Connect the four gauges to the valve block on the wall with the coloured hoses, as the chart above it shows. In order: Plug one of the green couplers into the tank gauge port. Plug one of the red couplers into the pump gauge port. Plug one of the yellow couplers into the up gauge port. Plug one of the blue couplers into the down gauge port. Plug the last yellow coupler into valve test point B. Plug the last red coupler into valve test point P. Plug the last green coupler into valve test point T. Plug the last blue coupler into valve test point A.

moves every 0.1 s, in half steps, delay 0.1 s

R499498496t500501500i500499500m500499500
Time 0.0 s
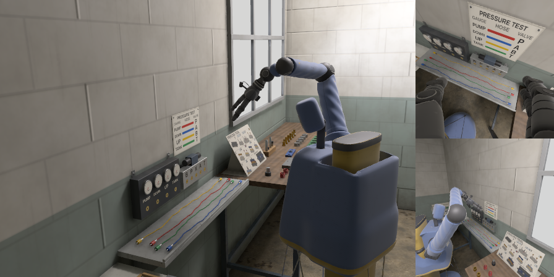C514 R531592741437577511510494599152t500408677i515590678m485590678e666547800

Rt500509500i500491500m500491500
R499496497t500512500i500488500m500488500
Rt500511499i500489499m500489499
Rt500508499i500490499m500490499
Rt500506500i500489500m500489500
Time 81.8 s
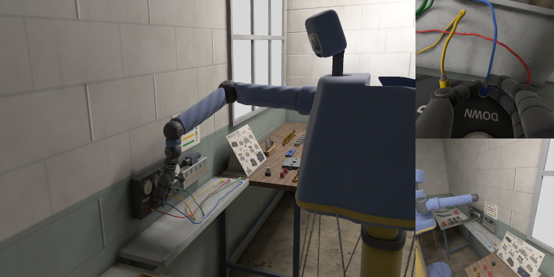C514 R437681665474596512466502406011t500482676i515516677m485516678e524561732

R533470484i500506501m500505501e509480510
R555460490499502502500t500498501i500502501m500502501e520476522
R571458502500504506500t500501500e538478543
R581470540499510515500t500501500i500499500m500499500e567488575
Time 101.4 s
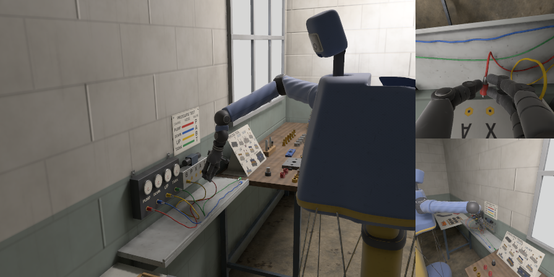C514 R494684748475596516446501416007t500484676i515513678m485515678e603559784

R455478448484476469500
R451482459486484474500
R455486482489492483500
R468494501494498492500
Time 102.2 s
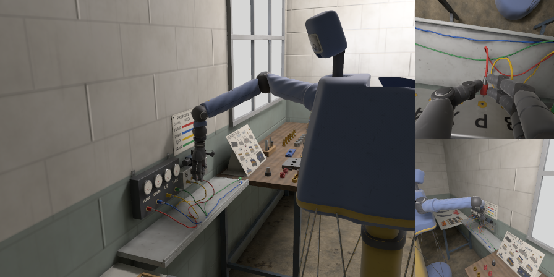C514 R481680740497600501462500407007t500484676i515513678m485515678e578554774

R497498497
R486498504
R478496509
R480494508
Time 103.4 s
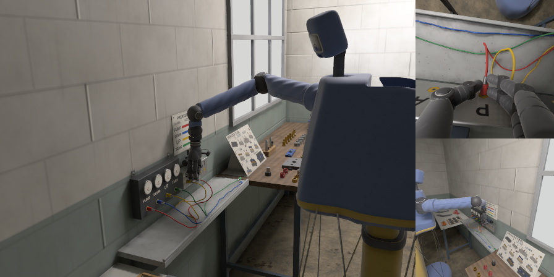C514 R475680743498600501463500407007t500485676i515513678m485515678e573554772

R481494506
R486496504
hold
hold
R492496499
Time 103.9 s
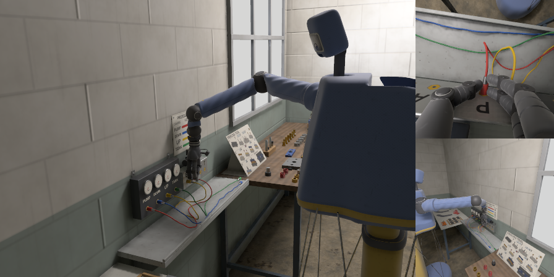C514 R474680743498600501463501407007t500485676i515513678m485515678e571554771

R497496497
R501496496
R504496495
R504496495
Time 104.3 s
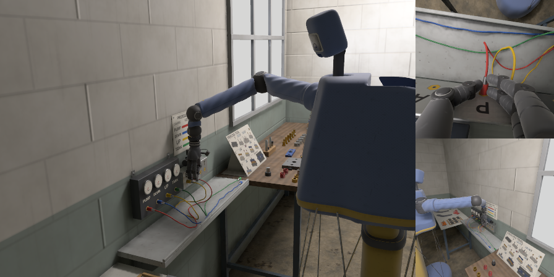C514 R475680743497600502463501407007t500484676i515513678m485515678e572554772

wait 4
Rt500529484i500478489m500476489
R501496496t500516493i500489495m500488495
Rt500500499i500503499m500501499
R504492495t500494501i500508500m500506500
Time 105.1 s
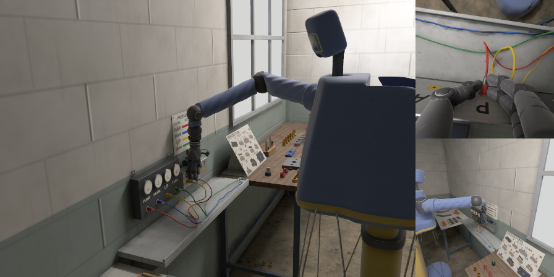C514 R475680743497600502463501407008t500484676i515513678m485515678e573554772

R509476493t500493501i500508500m500506500
R520460492t500494501i500506501m500505500
R540456508504504506500t500498500i500502500m500502500
R560462528510510514500
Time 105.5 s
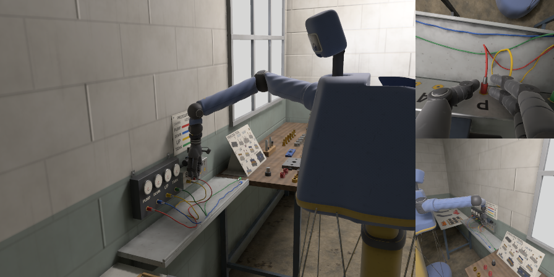C514 R478675742496600502462501407022t500477677i515521678m485521678e579551774

R571480546514520526500i500499500m500499500e616502543
R571502557520528535500
R565512557519536536500
R558514552516540538500
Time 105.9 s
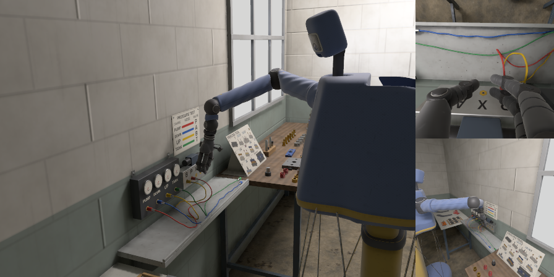C514 R490672752481597514450502413021t500477676i515521678m485521678e599551782

R551516552516540540500
R553520553514540539500e607542517
R558522557510542538500e599542514
R563524561505544534500e597542509
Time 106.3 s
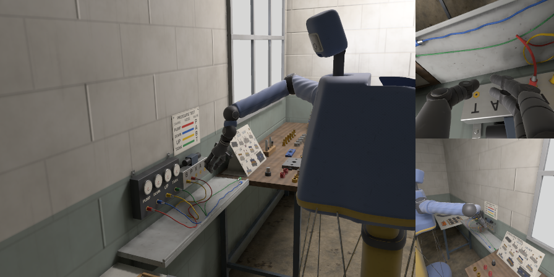C514 R502676766460585535425491435021t500477676i515520678m485521678e626562787

R565526568494548528500e592538505
R565528574484548520500e583526500
R561526573476546508500
R556522569468546499500
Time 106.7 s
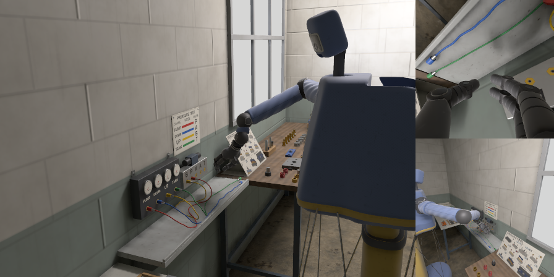C514 R514681780459580544411475462021t500477676i515520678m485521678e640567788

R550518562464544494500
R549518560462542489500
R547520559462542487500e496494499
R546520561464544487500e487494500
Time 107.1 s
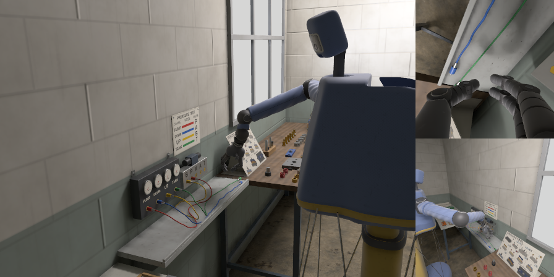C514 R527688796477592530403475504021t500477676i515520678m485521678e646567787

R548524562465540485500
R549528564466536484500
R541530559469528485500
R531540549476518485500
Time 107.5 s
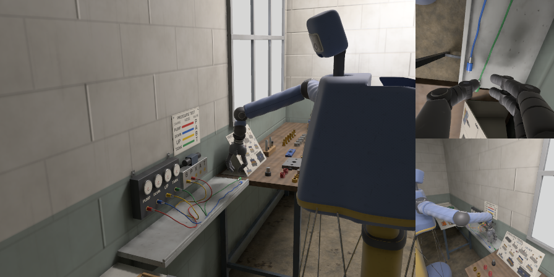C514 R538694810494599509407491536021t500477676i515520678m485521678e642568788

R515538531486510491500
R502532511495504496500e463510504
R499516502
hold
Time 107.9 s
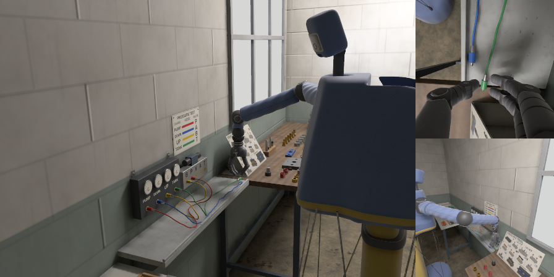C514 R541702815500600499410500543021t500477676i515520678m485521678e636570788

hold
hold
hold
hold
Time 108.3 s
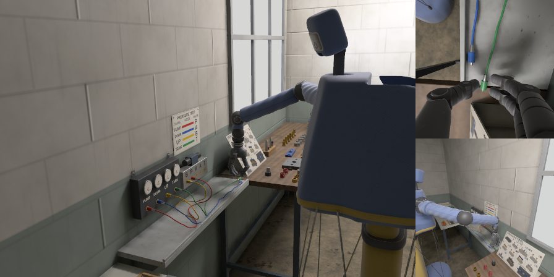C514 R541703816500600500410500543021t500477676i515520678m485521678e635570788

R496510492e487518502
R495524490501502498500
R501528496
R505520504
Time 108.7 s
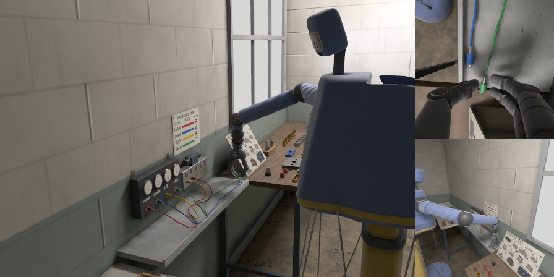C514 R540706815500600500410500543021t500477676i515520678m485521678e634572788

R508514507
R506508506t500504500i500497500m500497500
R504504501i500496500m500496500
Rt500504500i500496500m500496500
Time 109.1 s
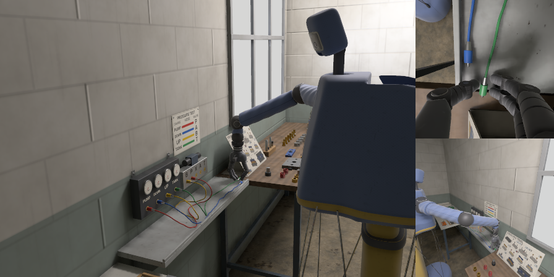C514 R541710817501600500410500544019t500478676i515520678m485520678e633574788

R501500498t500504500i500496500m500496500
Rt500504500i500496500m500496500
Rt500499500i500496500m500496500
Rt500505498i500497499m500496499
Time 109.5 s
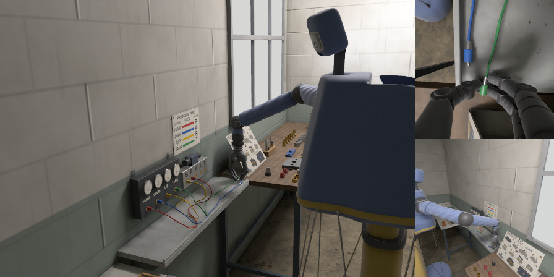C514 R541710817501600500410501544011t500481677i515515678m485515678e633574788

Rt500519491i500487494m500487494
Rt500531484i500479489m500478489
Rt500533482i500476488m500475488
hold
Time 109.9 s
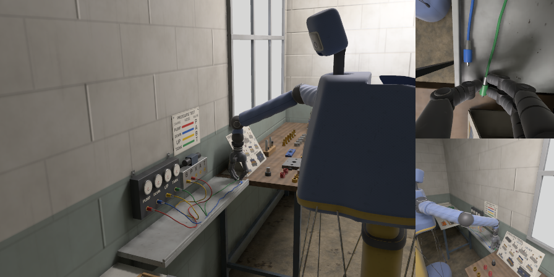C514 R541710817500600500410500544007t500484675i515513677m485514677e633574788

hold
R499480491
R495460483504498501500
R486448474513490507500
R481448464521478512500
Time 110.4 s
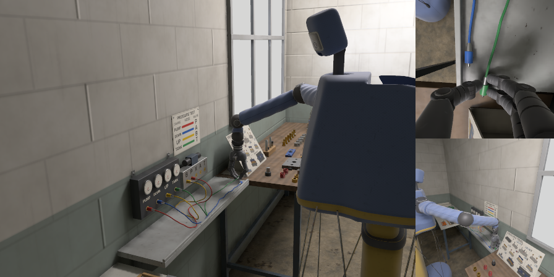C514 R540707816500600501410499543007t500484675i515513677m485514677e635572788

R477456458527468514500
R475466457531460513500
R472474458533456509500
R472476458531456507500e518496498
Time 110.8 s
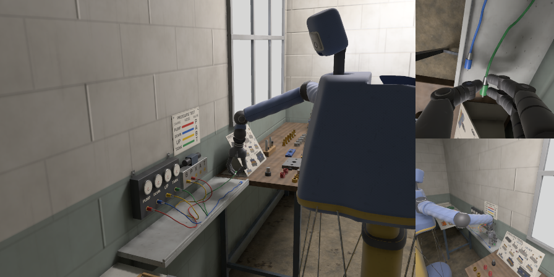C514 R534697807487597521403483516007t500484675i515513677m485514677e645570787

R473476456532454505500e517496500
R474478455533454503500e515502501
R472478454528454499500e504500501
R468476453520452492500
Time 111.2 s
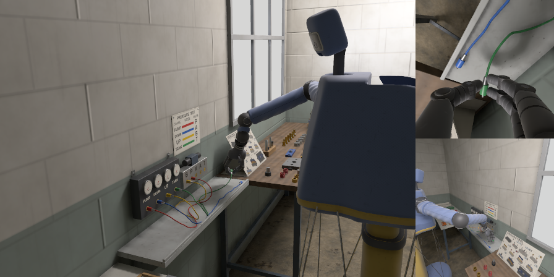C514 R528693798474589537404481478007t500484675i515513677m485514677e647569787

R464474451514450484500
R464476453507450479500
R463476455500450477500
R466476458493452472500
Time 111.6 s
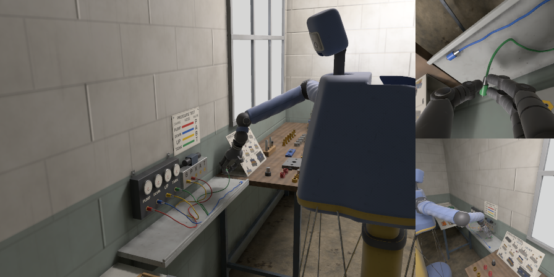C514 R520688789471589534418495443007t500484675i515513677m485514677e640567788

R465474460489454471500e432470499
R465476462487454472500
R462476463487456472500
R460478464484458473500
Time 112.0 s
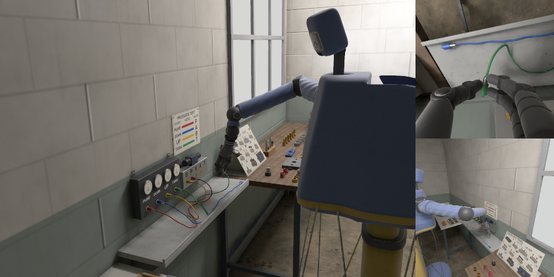C514 R513684780481596518443504418007t500484675i515513677m485514677e625561787

R453478471483466477500
R450480480482476479500
R455486495488486485500
R464492504494494492500
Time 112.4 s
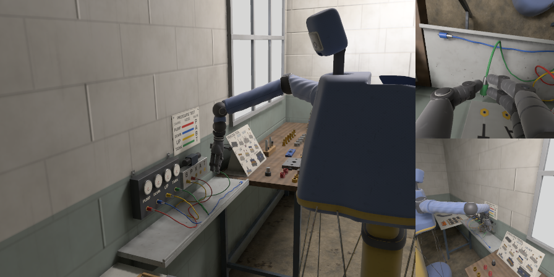C514 R503680775495600503464501407007t500485675i515513677m485514677e607558784

R483496507
R496496501
hold
hold
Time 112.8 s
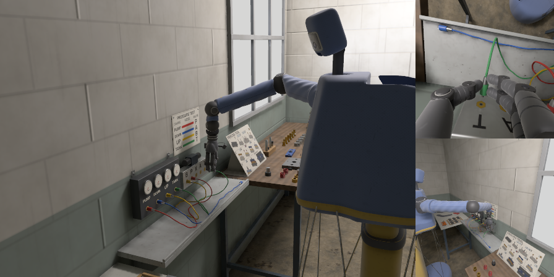C514 R499680777497600502466501406007t500485675i515513677m485514677e603557784

R493496502500502500500e494514498
R487496506e486516497
R485494507500502500500e484508497
R485492505
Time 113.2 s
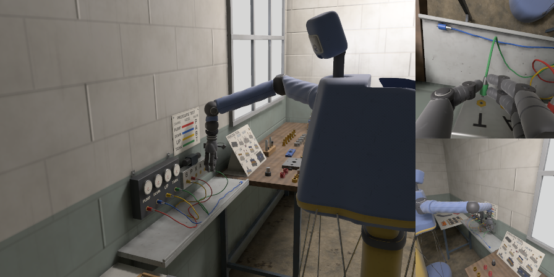C514 R497680778497600502465500406007t500485675i515513677m485514677e602558783

R491498501
R491494501
R493496502
R493498502
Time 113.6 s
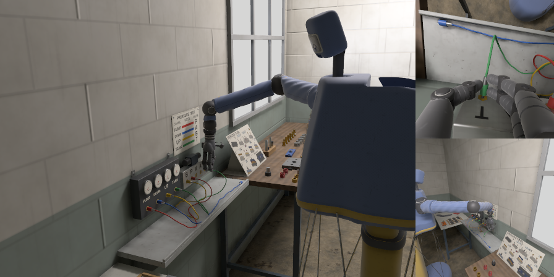C514 R495680779497600502465500406007t500485675i515513677m485514677e600559783

R490496503
R488496504
R486496504
R483496505
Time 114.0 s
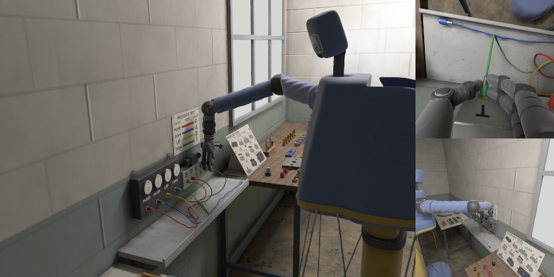C514 R494680780497600501465500406007t500485675i515513677m485515678e598559782

R483496507
R481496506
R481496506
hold
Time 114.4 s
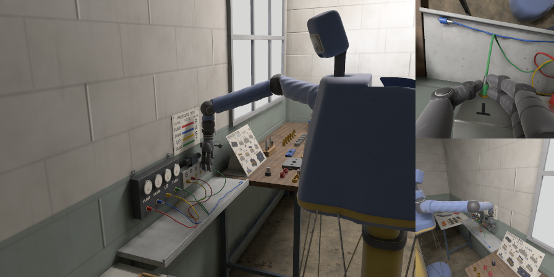C514 R493680780497600501465500406007t500485675i515513677m485515678e596559782

hold
R494496500
R499496497
R503496497
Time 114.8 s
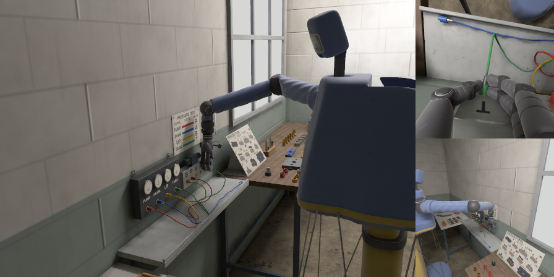C514 R493680780497600501465500406007t500485675i515513677m485515678e597559782

R506496494
hold
hold
hold
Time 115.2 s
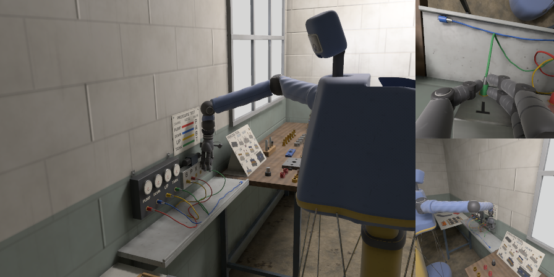C514 R493680780497600502465500406007t500485675i515513677m485515678e598559782

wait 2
R504496495t500527485i500478490m500477489
Rt500514493i500490495m500488494
R503494497t500499500i500503500m500501499
R504492495t500493501i500507501m500506500
R511476493t500493501i500508501m500506500
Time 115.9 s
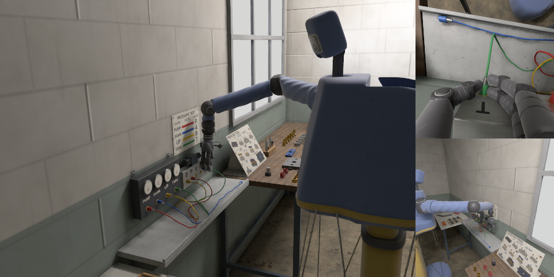C514 R493680780497600502465500406010t500483675i515515677m485517678e599559782

R520462490500502500500t500494502i500506501
R535456491506506506500t500498501i500502501m500502501e554482511
R551460495512514515500
R559480502518526521500i500499500m500499500
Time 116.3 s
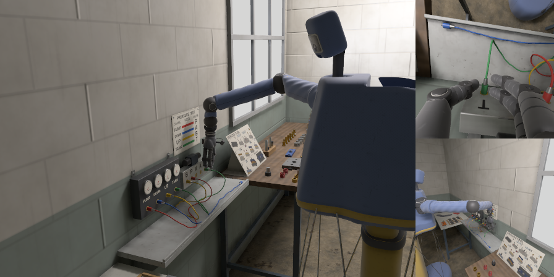C514 R498673779493600505461502408022t500477677i515522678m485522678e611556785

R557502507520536526500
R552516510517542529500
R548520509515544531500
R546522508513544530500
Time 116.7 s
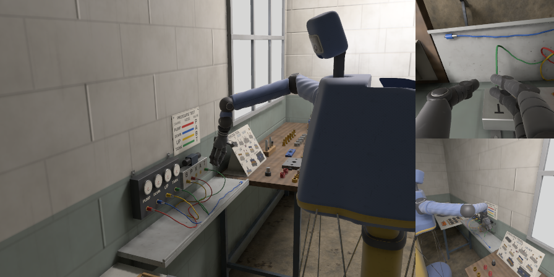C514 R510673782478595522437503422021t500477677i515521678m485521678e631562787

R545522510509546529500e568524501
R547526512500546525500
R547526512493548521500
R548528515485550514500
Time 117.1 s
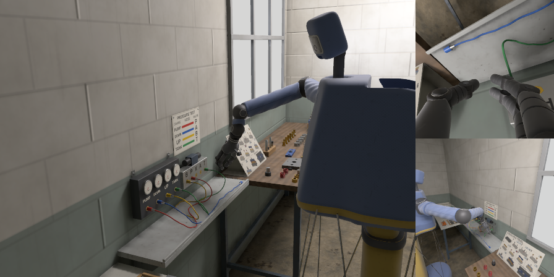C514 R519679785470589535415491449021t500477677i515521678m485521678e643567788

R545526516478550509500
R543526515473548503500
R539524516471546498500e506504500
R539524516470546494500e493498502
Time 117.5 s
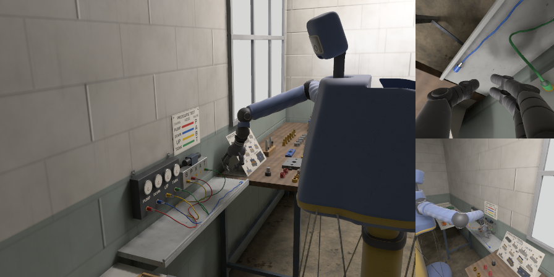C514 R529686789477593529403480486021t500477677i515521678m485521678e647569787

R537526515471546492500
R537528515472544490500
R537530515472542490500
R529534514474534489500
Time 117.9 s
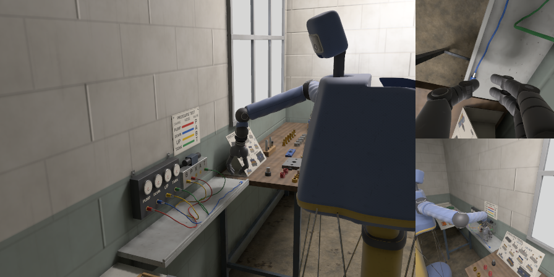C514 R536692792489598516403486519021t500477677i515521678m485521678e646569787

R519538513479526488500
R506536508486514491500
R499532504494506494500
R497516501497502497500
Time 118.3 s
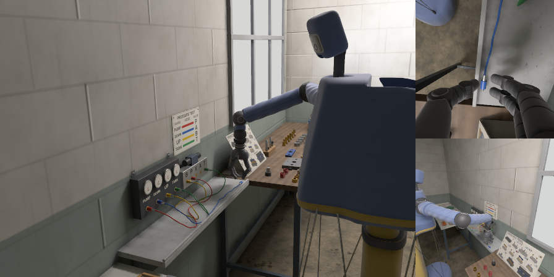C514 R541701795499600501408499539021t500477677i515521678m485521678e639572788

R499502497
hold
hold
hold
